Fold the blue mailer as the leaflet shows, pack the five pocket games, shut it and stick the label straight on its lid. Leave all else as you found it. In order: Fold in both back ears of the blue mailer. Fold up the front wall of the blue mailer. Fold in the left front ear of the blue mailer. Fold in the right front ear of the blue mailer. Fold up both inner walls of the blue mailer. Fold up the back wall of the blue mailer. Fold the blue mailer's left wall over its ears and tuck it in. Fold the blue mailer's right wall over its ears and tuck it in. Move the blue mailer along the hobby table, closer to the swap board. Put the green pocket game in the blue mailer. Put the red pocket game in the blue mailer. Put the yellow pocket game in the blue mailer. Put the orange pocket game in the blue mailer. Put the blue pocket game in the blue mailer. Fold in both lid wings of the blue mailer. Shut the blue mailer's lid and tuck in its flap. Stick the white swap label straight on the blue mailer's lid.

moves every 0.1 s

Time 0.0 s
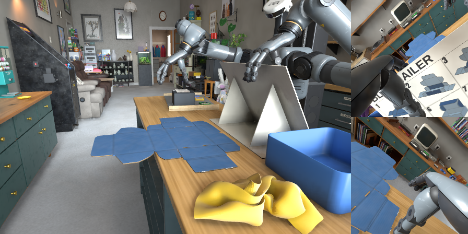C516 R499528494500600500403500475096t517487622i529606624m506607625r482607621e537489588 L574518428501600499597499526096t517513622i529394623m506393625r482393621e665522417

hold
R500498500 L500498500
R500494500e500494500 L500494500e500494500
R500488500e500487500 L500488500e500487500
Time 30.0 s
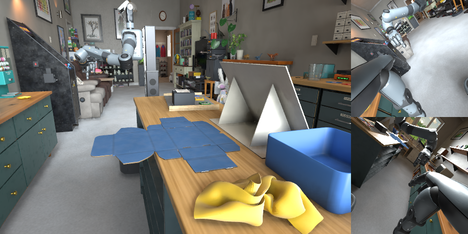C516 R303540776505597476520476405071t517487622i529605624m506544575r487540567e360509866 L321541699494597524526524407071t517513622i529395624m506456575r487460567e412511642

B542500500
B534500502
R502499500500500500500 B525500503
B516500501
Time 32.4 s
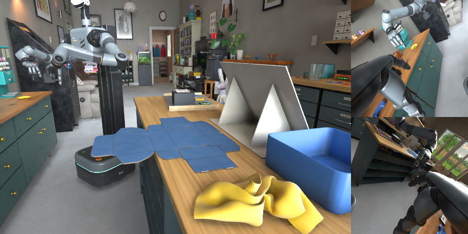C516 R241540656519597485577475441071t517487622i529605624m506544575r487540567e225509761 L305540609480597514581524446071t517513622i529395624m506456575r487460567e411511625

B561505581
B562505582
B562505581
B560505580
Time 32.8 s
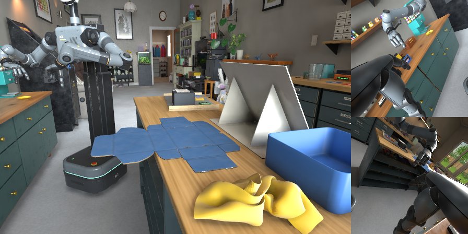C516 R245540610523597490589476462071t517487622i529605624m506544575r487540567e204509708 L320540581477597508592524468071t517513622i529395624m506456575r487460567e418511623

B558505579
B557505575
L501500501 B555504571
B552504568
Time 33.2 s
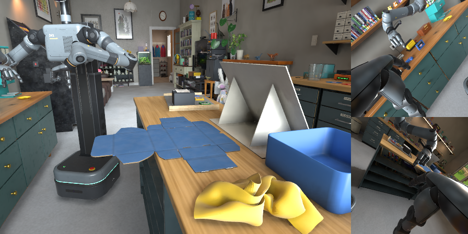C516 R258540574524597495595476482071t517487622i529605624m506544575r487540567e197509655 L337540562476597503596524488071t517513622i529395624m506456575r487460567e425511624

B549504565
B546504562
B542503555
B538503550
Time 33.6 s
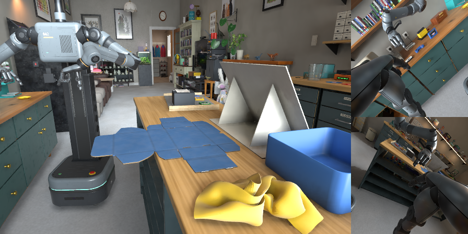C516 R280540540524597501597476503071t517487622i529605624m506544575r487540567e201509612 L359541545476597498597524510071t517513622i529395624m506456575r487460567e430511625

B535502544
R499499501 L499499501 B531502539
B526502532
B520502526
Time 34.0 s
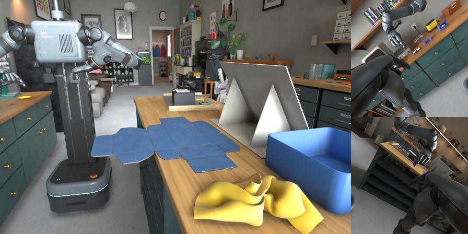C516 R296540523524597504596476516071t517487622i529605624m506544575r487540567e208509583 L374541538476597495594524523071t517513622i529395624m506456575r487460567e434511627

B516501517
R498499502 L498499501 B511501511
R498500501 B506501507
B503501503
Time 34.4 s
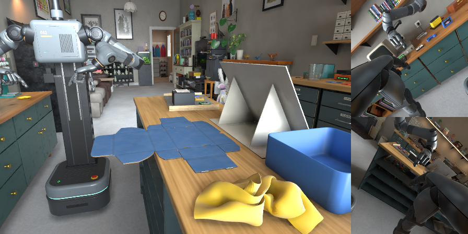C516 R301540517524597505595476520071t517487622i529605624m506544575r487540567e211509574 L378541535476597494593524526071t517513622i529395624m506456575r487460567e435511626

B504501502
B509501502
B515501501
B522501498
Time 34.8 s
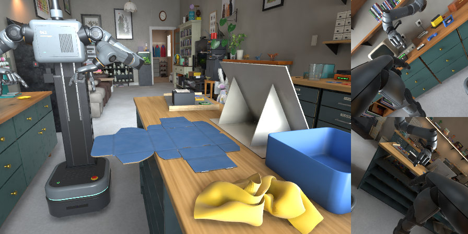C516 R303539514524597505595476521071t517487622i529605624m506544575r487540567e213509569 L380540533477597493593524527071t517513622i529395624m506456575r487460567e436511624

L501501498 B528501495
B533500492
B537500490
B542500490
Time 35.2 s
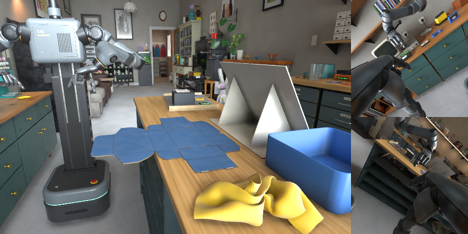C516 R308540500524597505595476522071t517487622i529605624m506544575r487540567e217509555 L385540520477597493593524528071t517513622i529395624m506456575r487460567e440511611

B547499491
B552499491
B556499492
B560498494
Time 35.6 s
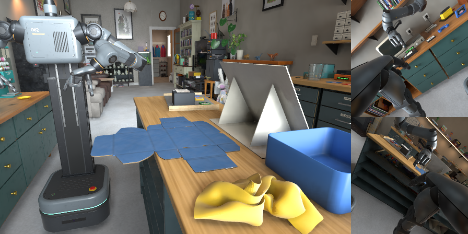C516 R313540478524597505595476521071t517487622i529605624m506544575r487540567e222509533 L390540498477597493593524528071t517513622i529395624m506456575r487460567e445511589

B563498494
B565498496
B568498498
B570498499
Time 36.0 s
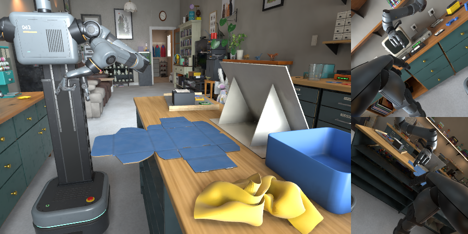C516 R319540451524597505595476520071t517487622i529605624m506544575r487540567e229509507 L396540469477597494593524527071t517513622i529395624m506456575r487460567e452511560

B572498500
B572499502
B573499503
B573499503
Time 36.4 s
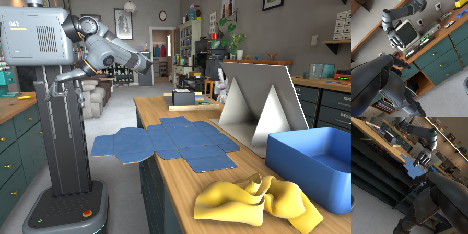C516 R325540423524597505595476520071t517487622i529605624m506544575r487540567e236509476 L403541442477597494593524527071t517513622i529395624m506456575r487460567e460511529

B573499502
B572499502
B571499503
B569499503
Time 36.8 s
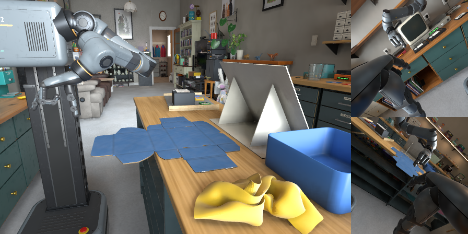C516 R334540389524597505595476520071t517487622i529605624m506544575r487540567e244509445 L411541407477597494593524526071t517513622i529395624m506456575r487460567e468511498

B567500503
B564500502
B561500501
B557499500
